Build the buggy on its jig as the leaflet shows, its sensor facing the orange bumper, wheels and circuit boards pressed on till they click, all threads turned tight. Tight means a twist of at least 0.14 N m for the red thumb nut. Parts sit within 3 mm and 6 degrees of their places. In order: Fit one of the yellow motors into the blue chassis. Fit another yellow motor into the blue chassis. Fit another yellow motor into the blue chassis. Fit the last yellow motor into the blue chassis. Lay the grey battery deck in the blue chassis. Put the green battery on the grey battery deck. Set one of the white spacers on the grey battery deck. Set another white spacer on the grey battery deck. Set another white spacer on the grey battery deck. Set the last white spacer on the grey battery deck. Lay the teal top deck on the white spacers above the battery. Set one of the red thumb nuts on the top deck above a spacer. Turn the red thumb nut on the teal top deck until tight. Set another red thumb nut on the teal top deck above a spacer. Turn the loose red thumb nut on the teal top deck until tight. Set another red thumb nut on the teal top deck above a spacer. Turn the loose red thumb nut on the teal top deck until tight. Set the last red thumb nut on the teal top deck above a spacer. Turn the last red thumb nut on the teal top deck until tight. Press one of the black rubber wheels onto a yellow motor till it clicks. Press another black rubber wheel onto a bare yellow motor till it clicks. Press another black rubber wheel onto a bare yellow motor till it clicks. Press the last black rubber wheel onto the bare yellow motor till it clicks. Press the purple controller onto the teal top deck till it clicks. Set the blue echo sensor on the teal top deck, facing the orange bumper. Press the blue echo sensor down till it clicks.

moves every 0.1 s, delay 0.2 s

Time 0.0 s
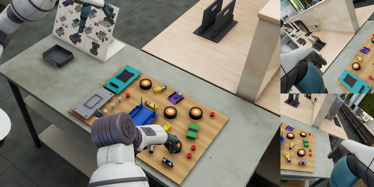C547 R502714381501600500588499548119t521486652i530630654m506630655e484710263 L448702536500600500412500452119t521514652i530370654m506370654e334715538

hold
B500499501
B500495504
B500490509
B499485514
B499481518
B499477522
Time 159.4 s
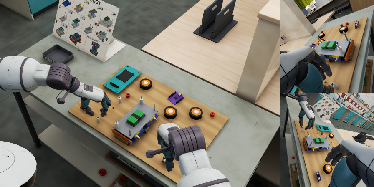C547 R517735396501600500488500599085t521506653i534610655m509611655e546719266 L448773472505600501401505484025t521465653i534420655m509419654e305723477

hold
L500500500
hold
L500501500
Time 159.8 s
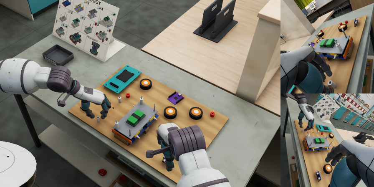C547 R517735396501600500488500599085t521506653i534610655m509611655e546719266 L448775472505600501401505484025t521465653i534420655m509419654e305725477

L500506499
L500512498
L500516498
L500515499
L500509500
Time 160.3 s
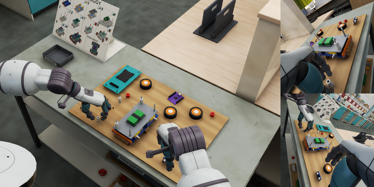C547 R517735396501600500488500599085t521506653i534610655m509611655e546719266 L448778471505600501401505484025t521465653i534420655m509419654e305726477

L500503500
hold
Lt500497500i500503500m500502500
Lt500494500i500506500m500505500
Li500506500
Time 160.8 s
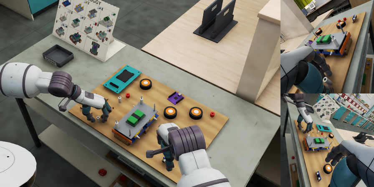C547 R517735396501600500488500599085t521506653i534610655m509611655e546719266 L448782471505600501401505484025t521465653i534420655m509419654e305727477

Lt500495500i500507500m500505500
Lt500495500i500507500m500505500
Li499507500m500505500
Lt500495500i499507499m500505500
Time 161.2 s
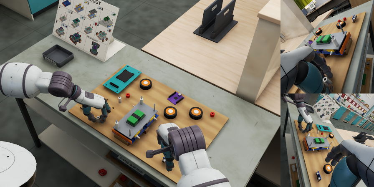C547 R517735396501600500488500599085t521506653i534610655m509611655e546719266 L448782471505600501401505484012t522458653i534427655m509425654e305727477

Lt499500500i500502499m500505500
Lt500499499i500502499m500501500
Lt500494498i499503499m500501499
Lt501490497i499504499m500501498
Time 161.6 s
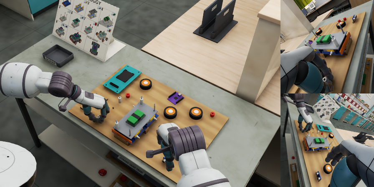C547 R517735396501600500488500599085t521506653i534610655m509611655e546719266 L448782471505600501401505484005t521457654i534433655m509430655e305727477

Lt501491498m500502498
Lt501493498m499503499
L500500500i499504499
hold
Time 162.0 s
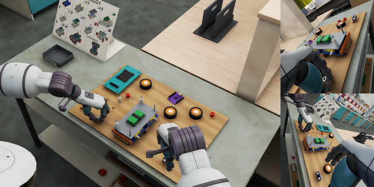C547 R517735396501600500488500599085t521506653i534610655m509611655e546719266 L448782471505600501401505484003t521455653i534433655m509429654e305727477

hold
L500497500
L500493500
L500485500t501493498e502492500
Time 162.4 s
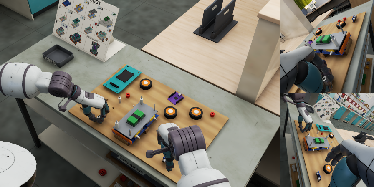C547 R517735396501600500488500599085t521506653i534610655m509611655e546719266 L448782471505600501401505484002t521455653i534433655m508430654e305727477

Re499499500 L500478500i499505498e501487499
L501471500
L501466500t501493498
L502468497500499501500
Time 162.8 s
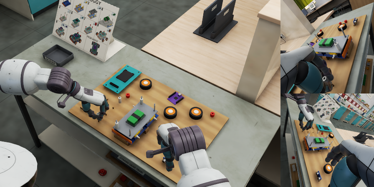C547 R517735396501600500488500599085t521506653i534610655m509611655e546720266 L448774471505600501401505484002t521454653i534434655m508430654e305725477

L507467495
L517471488500497500500
Re500501500 L526474480500496500500e529481507
L536481471500494500500t501492498m500503499e541477510
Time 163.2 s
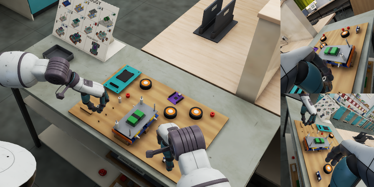C547 R517735396501600500488500599085t521506653i534610655m509611655e546719266 L450761469505600501402505483001t521454653i534435654m508430654e307720477

L543485466500493500500e551479510
L547489463501492500500t501491498e558482509
L547488463501492499500m500504498e560480505
L541491466501493499500i499505498e554480501
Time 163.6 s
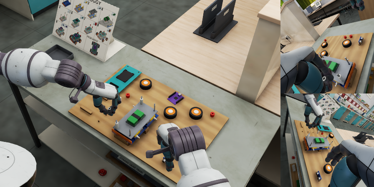C547 R517735396501600500488500599085t521506653i534610655m509611655e546720266 L465753457505600501404505474001t521454653i534435654m508430654e323712481

Re500498499 L534494472500494499500e546484498
L524503481500496499500
L514511489500498499500
L505517496i499503499
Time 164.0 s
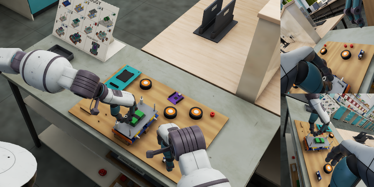C547 R517735396501600500488500599085t521506653i534610655m509611655e546719266 L482750444505600502407505464000t521453653i534435654m509430654e346704481

L502516499t502494498m500503499
L500510500
hold
Lt501494498
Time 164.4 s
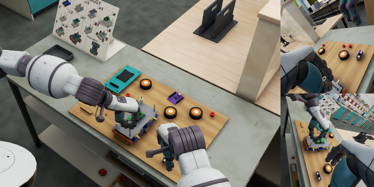C547 R517735396501600500488500599085t521506653i534610655m509611655e546719266 L484756442505600502407506463001t521453653i534435654m509430654e352706482

hold
L500500500501500500500
L499500498504500498500
L499500496506500497500
L499502497505500497500
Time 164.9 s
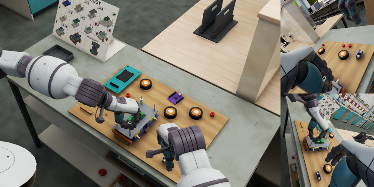C547 R517735396501600500488500599085t521506653i534610655m509611655e546719266 L484756442506600504407507464001t521454653i534435654m509430655e352706482

L499503499e498499500
L499505501e498499500
L500504501
L501504500
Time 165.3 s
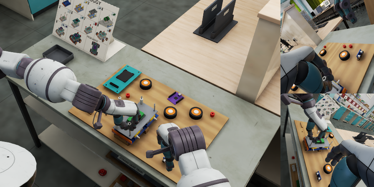C547 R517735396501600500488500599085t521506653i534610655m509611655e546719266 L484757441509599509407512464001t521454653i534435654m509430655e351706482

L500503500
L500502500
hold
hold
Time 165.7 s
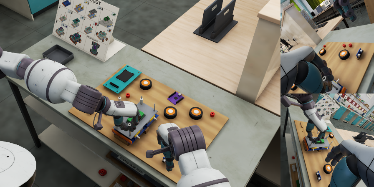C547 R517735396501600500488500599085t521506653i534610655m509611655e546719266 L484759442509599509407512464001t521454653i534435654m509430655e351707482

hold
L500503500
L500508500
L500515500
L500519500
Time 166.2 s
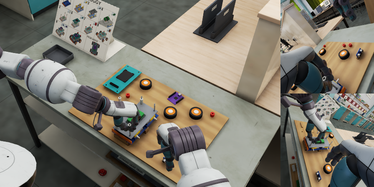C547 R517735396501600500488500599085t521506653i534610655m509611654e546719266 L484759441509599509407512464001t521454653i534435654m509430655e351707482

L500519500
L500516500e503505500
L500510500
L500505499
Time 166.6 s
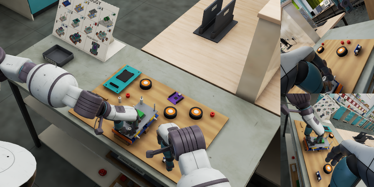C547 R517735396501600500488500599085t521506653i534610655m509611655e546719266 L484767442509599509407512464001t521454653i534435654m509430655e352712483

L500503500
L500502500500500501500
hold
hold
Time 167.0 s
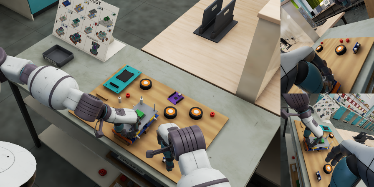C547 R517735396501600500488500599085t521506653i534610655m509611654e546719266 L484769441509599509407512464001t521454653i534435654m509430655e352712483

Lt501495499i499502500m500502499
Lt500498500i500501500m500501500
L500499500t500501500i500500499m500499500
Li500499500
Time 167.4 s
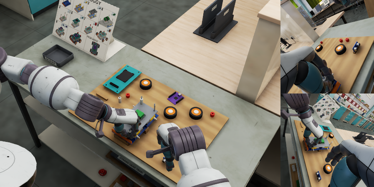C547 R517735396501600500488500599085t521506653i534610655m509611655e546719266 L484769441508599509407511464001t521454653i534435655m509430655e353712483

Lt500501500i500499500m500499500
Lt500501500i500498500m500499500
Lt500503500i500497500m500497500
Lt501507500i500490500m500492500
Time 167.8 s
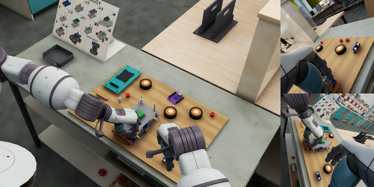C547 R517735396501600500488500599085t521506653i534610655m509611655e546719266 L484769441508599509407511464004t520455653i534433655m509429655e353712483

Lt501506500i500486500m500491499
Li499490500m500494500
Li499497500m501500500
Lm500502500
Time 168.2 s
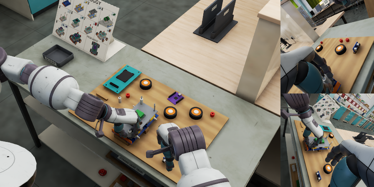C547 R517735396501600500488500599085t521506653i534610655m509611655e546719266 L484769441508599509407511464019t521461653i534422654m509420654e353712483

Li500502500
Lm500501500
hold
hold
L500497500
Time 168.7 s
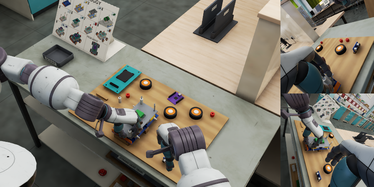C547 R517735396501600500488500599085t521506653i534610655m509611655e546719266 L484769441508599509407511464020t521462653i534422655m509422654e353712483

L500492500t500502500i500498500m500498500
L500483500t500503500i500497500m500497500
L500476501
L498474507499499500500m500499500e493486498
L496478516499498500500
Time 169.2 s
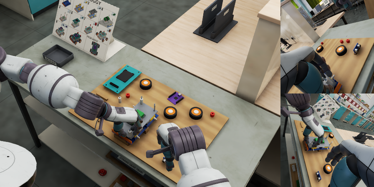C547 R517735396501600500488500599085t521506653i534610655m509611655e546719266 L484766441508599509407511464023t521463653i534421654m509420654e352710483

L494484530499497500500
L491492541499496501500
L489497552498495501500e476505499
L488500557498495501500e474505501
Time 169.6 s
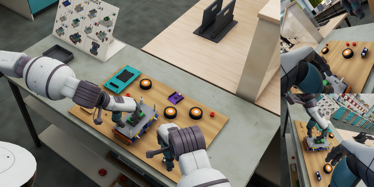C547 R517735396501600500488500599085t521506653i534610655m509611655e546719266 L482756448508599508408511462025t521465653i534419655m509419654e348707482

L487501560498494501500e476507500
L486502561498494501500e478509500
L487503560498494501500e481509500
L487505557499494500500e486508500
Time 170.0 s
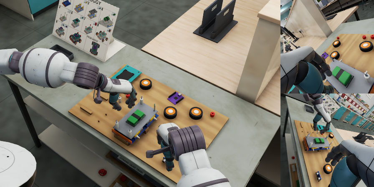C547 R517735396501600500488500599085t521506653i534610655m509611655e546719266 L477756471506600506411508455025t521465653i534419655m509419654e338709482

Re500500501 L489511548499495500500e491509500
L492517537499496501500e495510501
L496523523500497500500e497510501
L497532511e499514502
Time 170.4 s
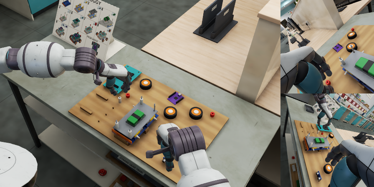C547 R517736396501600500488500599085t521506653i534610655m509611655e546720266 L472759494504600503415505447025t521465653i534419655m509419654e331713482

L499529504e498511501
L499527501e499510501
L500517500
L499512499
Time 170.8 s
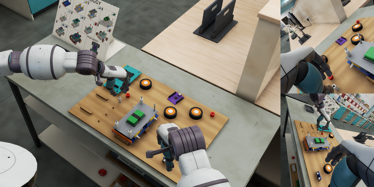C547 R517735396501600500488500599085t521506653i534610655m509611655e546719266 L471771501504600503416505445025t521465653i534419655m509419654e330719483

L501505500
hold
hold
hold
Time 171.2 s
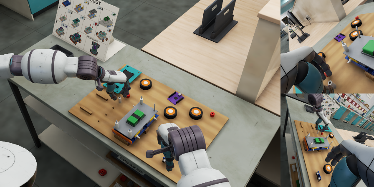C547 R517735396501600500488500599085t521506653i534610655m509611655e546719266 L471775501504600503417505445025t521465653i534419655m509419654e330720483

L499505499
L499512498
L499516499
L500514500
L500509500
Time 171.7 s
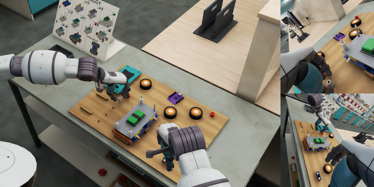C547 R517735396501600500488500599085t521506653i534610655m509611655e546719266 L471777500504600503416505445025t521465653i534419655m509419654e330721483

hold
hold
Lt500498500i500501500m500502500
Lt500495500i500505500m500505500
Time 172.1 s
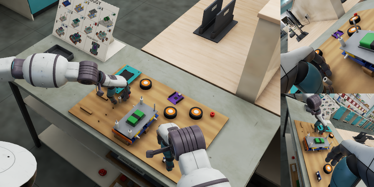C547 R517735396501600500488500599085t521506653i534610655m509611654e546719266 L471781500504600503416505445025t521465653i534419655m509419654e330723483

Lm500505500
Lt500496500i500505500m500505500
Lt500496500i500505500m500505500
Lt500496500i500505500m500505500
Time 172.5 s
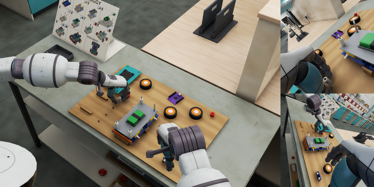C547 R517735396501600500488500599085t521506653i534610655m509611655e546719266 L471781500504600503416505445016t521460653i534424655m509424654e330723483

Lt500496500i500505500m500505500
Lt500496500i500505500m500505500
Lt500496500i500505500m500505500
Lt500501500i500506500m500501500
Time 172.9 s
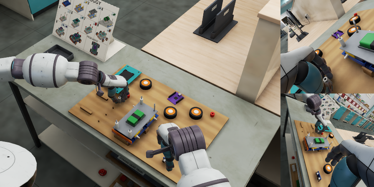C547 R517735396501600500488500599085t521506653i534610655m509611655e546719266 L471781500504600503416505445006t522456653i534429655m509430655e330723483

L500500500t500497499i499501499m500502499
Lt501493498i499502499m499503498
Lt501490497i499502498
Lt501493498i499502499
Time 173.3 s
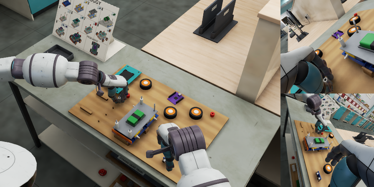C547 R517735396501600500488500599085t521506653i534610655m509611655e546719266 L471781500504600503416505445004t521456653i534432655m509432655e330723483

Lt500493498i499504498m500504498
Li499504499
hold
hold
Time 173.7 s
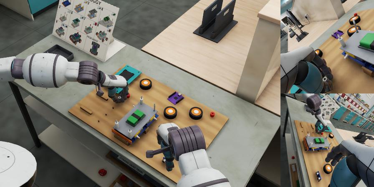C547 R517735396501600500488500599085t521506653i534610655m509611655e546719266 L471781500504600503416505445002t522454653i534432654m509432654e330723483

L500497500
L500492500
L500484500e500490499
L500478500
